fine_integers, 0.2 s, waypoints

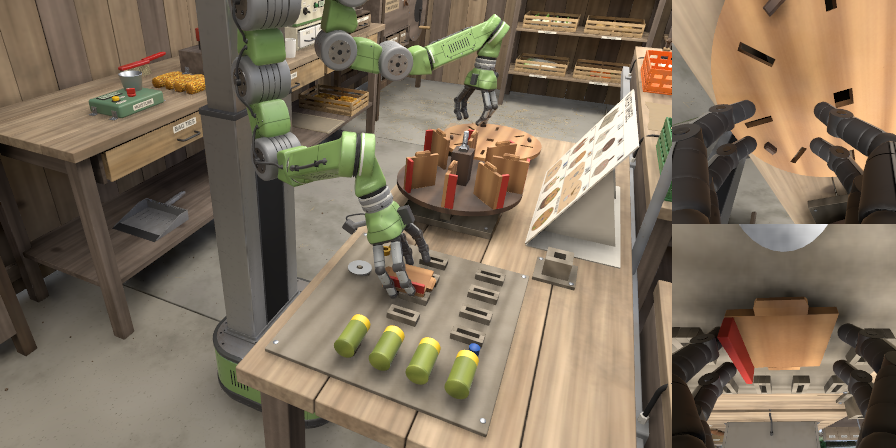R 470 -337 838, 47 2 -89, -4 100 0, 93, tips 18 -55 147, 18 54 147, -18 54 147, -18 -54 147. L 401 443 897, -5 -13 -99, 94 -35 0, 50, tips 18 33 147, 18 -33 147, -18 -33 147, -18 33 147. Base. Camera 680 -1100 1414, -37 77 -52, 90 44 1
46979,-33661,83763,-596,26568,148,9307,1833,-5468,14663,1842,5439,14662,-1842,5440,14670,-1842,-5424,14713,40110,44312,89663,25096,17517,-1756,4954,1842,3300,14675,1842,-3255,14666,-1842,-3337,14679,-1842,3320,14696,0,0,0

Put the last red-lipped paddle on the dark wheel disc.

47020,-33699,83714,-596,26559,152,9128,1833,-5462,14664,1842,5396,14667,-1842,5398,14675,-1842,-5381,14718,40101,44312,89670,25091,17509,-1755,5021,1842,3314,14674,1842,-3252,14665,-1842,-3345,14665,-1842,3273,14671,1,5,0
